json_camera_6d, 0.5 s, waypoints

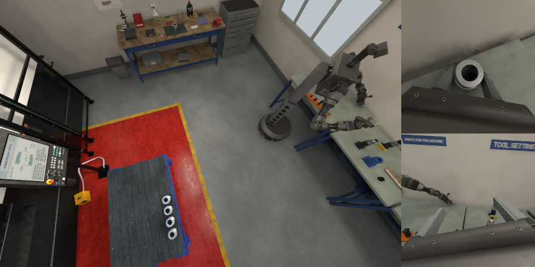R 1603 -134 1267, 93 -31 20, 36 70 -62, 110. L 2233 -397 1862, 65 48 58, -31 87 -37, 57. Base. Camera 2422, -1 -40 -92
{"right": {"position": [1.603, -0.134, 1.267], "rotation": [-0.055, -0.645, -0.762, 0.363, 0.698, -0.617], "gripper": 0.110}, "left": {"position": [2.233, -0.397, 1.862], "rotation": [0.688, -0.062, -0.723, -0.313, 0.874, -0.373], "gripper": 0.057}, "base": [0.000, 0.000, 0.000]}

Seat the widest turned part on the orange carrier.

{"right": {"position": [1.603, -0.134, 1.267], "rotation": [-0.055, -0.646, -0.762, 0.363, 0.698, -0.618], "gripper": 0.110}, "left": {"position": [2.225, -0.412, 1.830], "rotation": [0.677, -0.058, -0.733, -0.331, 0.866, -0.374], "gripper": 0.047}, "base": [0.000, 0.000, 0.000]}
